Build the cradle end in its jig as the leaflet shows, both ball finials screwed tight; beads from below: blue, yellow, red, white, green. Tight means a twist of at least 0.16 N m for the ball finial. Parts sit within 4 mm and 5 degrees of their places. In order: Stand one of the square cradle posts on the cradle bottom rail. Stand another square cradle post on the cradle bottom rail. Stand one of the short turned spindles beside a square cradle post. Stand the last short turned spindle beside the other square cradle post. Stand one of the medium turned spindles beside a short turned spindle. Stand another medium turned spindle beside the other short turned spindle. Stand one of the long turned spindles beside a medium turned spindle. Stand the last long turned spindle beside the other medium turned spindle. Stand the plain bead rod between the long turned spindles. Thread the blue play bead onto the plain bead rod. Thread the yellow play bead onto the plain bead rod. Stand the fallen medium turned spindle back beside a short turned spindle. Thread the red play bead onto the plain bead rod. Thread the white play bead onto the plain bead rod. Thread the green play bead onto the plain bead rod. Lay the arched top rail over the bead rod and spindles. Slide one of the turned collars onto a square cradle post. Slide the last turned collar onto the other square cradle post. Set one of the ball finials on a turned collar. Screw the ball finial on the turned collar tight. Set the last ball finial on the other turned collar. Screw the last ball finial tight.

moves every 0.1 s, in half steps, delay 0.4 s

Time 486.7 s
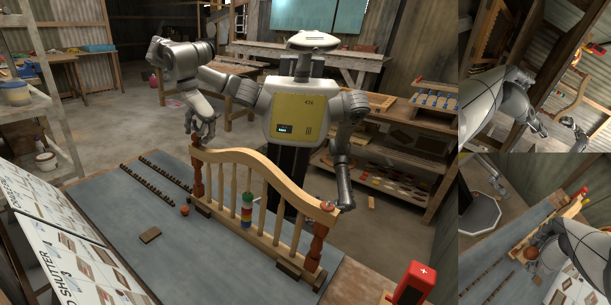C530 R478586428466594507591535478039t514523634i526579636m507578635r489544571e438535506 L604691461439423480538450578104t509510633i525388635m506387635r489387631e660662556

R499498506502394501500t501504500i500493499m500495500e506500471
R496498507502398501500i500494500m500495500
R497498505502422501500t501504500i500496500m500495500
R498498503501450503500t501504500i500495500m500494500
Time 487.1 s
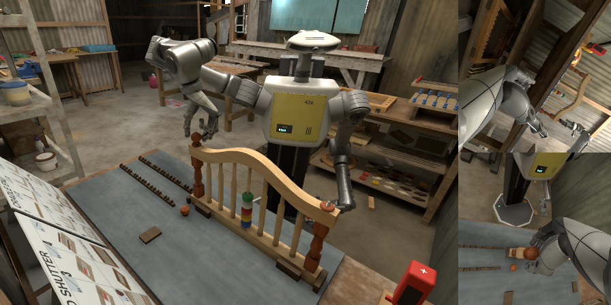C530 R478586429471594481579535550039t514523634i526578636m507578635r489544571e439536500 L604691461439423480538450578104t509510633i525388635m506387635r489387631e660662556

R501498503501476503500i500499500m500494500
Rt500502499i499499499m500499499
Rt500507498i499498499m500499498r500500498
R502500501t501508498i499497499m500498498r500500497
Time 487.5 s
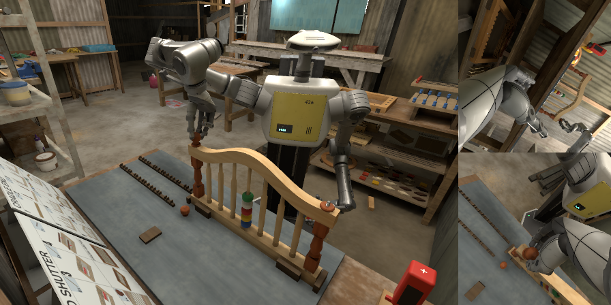C530 R477586429487594468537535586029t515527634i526572635m507572636r489544571e439536497 L604691461439423480538450578104t509510633i525388635m506387635r489387631e660662556

Rt500507499r500500497
R502498501t500507499i500496499m500496499r500500497
R502498501500514500500t500507499r500500497
R504500500500532500500t500507499r500500497e502494504
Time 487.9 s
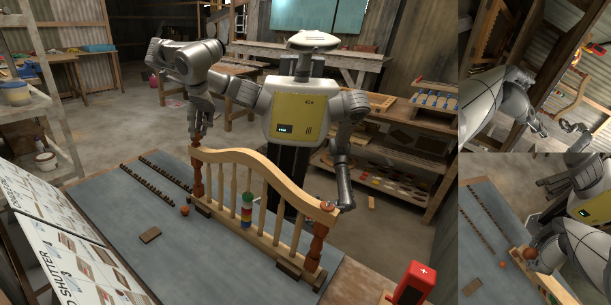C530 R477586429487594468534535587027t515528634i525572635m507571635r489544569e439536496 L604691461439423480538450578104t509510633i525388635m506387635r489387631e660662556

R506500499500562500500t500508499i499496500r500501497
R506498499500592500500t500510498i499495500m499496499r500501497
R505500496500608500500t500511497i499495499m499495498r500501497e496496526
R505500496498612499500t500511497
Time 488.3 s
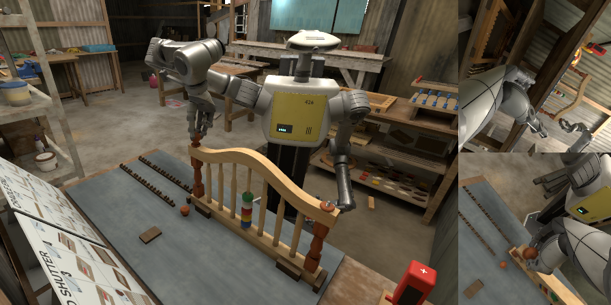C530 R478586429484594470544535583027t515528634i526571635m507571635r489544565e440536497 L604691461439423480538450578104t509510633i525388635m506387635r489387631e660662556

R504500498498610499500t500511497r500501498
R500500496498610499500t500510498m500496499
R499498494498610499500t500510498r500501499e493498538
R498498496498610499500t500510498
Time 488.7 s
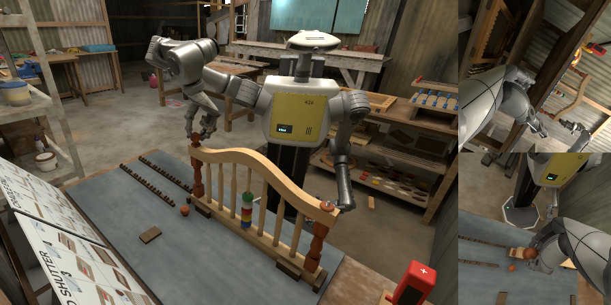C530 R478586428467594490589535529026t515528634i526571635m506570635r489545562e439535501 L604691461439423480538450578104t509510633i525388635m506387635r489387631e660662556

R499500497497610501500t500510498
R497500498497610501500t500510498
R496500500497610501500t500510498e497500527
R496500500497610501500t500510498
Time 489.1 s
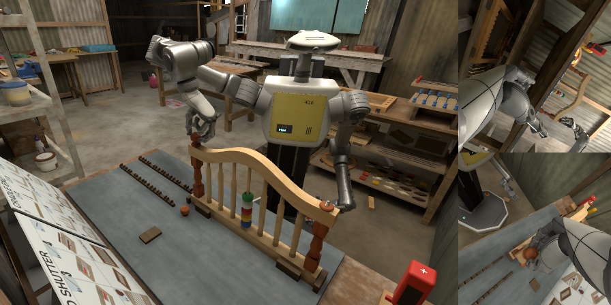C530 R478586428470594518582535454026t515529634i526571635m507570635r489546560e437535508 L604691461439423480538450578104t509510633i525388635m506387635r489387631e660662556

R497500501499612502500t500511498
R496500502499612502500t499510498
R495500504499610502500t499510498e507486500
R495500504499610502500t499511497
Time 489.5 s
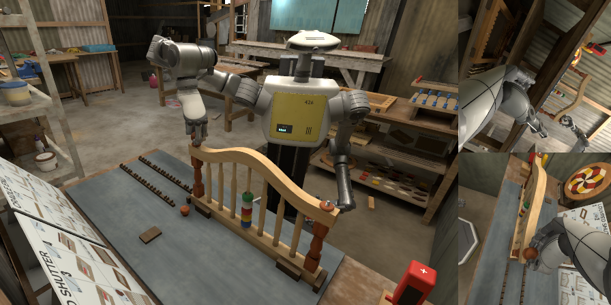C530 R478586428493594534521534408026t515528634i526571635m507570635r489546560e437535513 L604691461439423480538450578104t509510633i525388635m506387635r489387631e660662556

R497500505499610502500t499511497
R497500508499610502500t499511497
R499500509502610501500t499510498e518472476
R500500507502610501500t499510498e522468472
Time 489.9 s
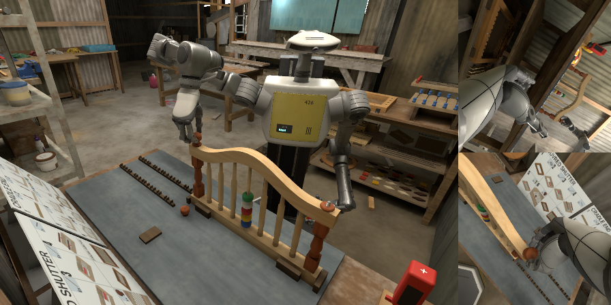C530 R477586428520594528445534424026t515528634i526571635m507570635r489546560e438533513 L604691461439423480538450578104t509510633i525388635m506387635r489387631e660662556

R502500508501610503500t499510498
R504500509502608501500t499508498i499496499m500497499
R503500507502582501500t500503500i500498500m500499500
R504500505502552501500t500499500i500501500m500501500e514482485
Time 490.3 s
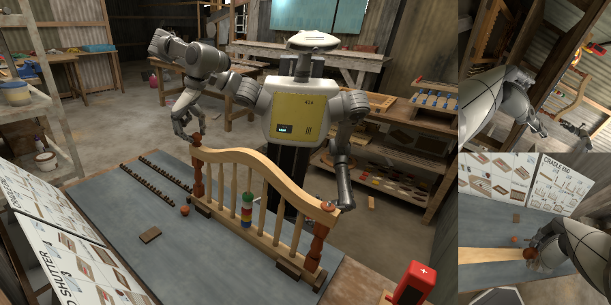C530 R477586428535594503407535489026t515528634i526571635m507570635r489546560e441528508 L604691461439423480538450578104t509510633i525388635m506387635r489387631e660662556

R502498504502526501500
Ri500501500m500501500
Rt500499500i500501500m500501500
Rt500498500i500503500m500503500
